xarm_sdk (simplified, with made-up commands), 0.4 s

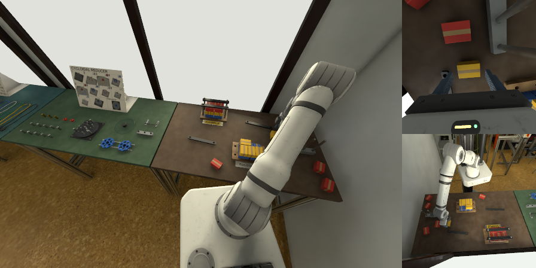R 495 -397 58, 0 0 -100, -92 38 0, 76. Base. Camera -2 144 741, 61 -5 -79, -9 -100 0
arm.set_servo_cartesian([494.5, -397.4, 58.3, 180.0, -0.3, -112.6])
arm.set_gripper_position(589)
base.move(0.0, 0.0, 0.0)

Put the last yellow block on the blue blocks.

arm.set_servo_cartesian([494.0, -396.9, 28.5, 180.0, -0.3, -112.1])
arm.set_gripper_position(527)
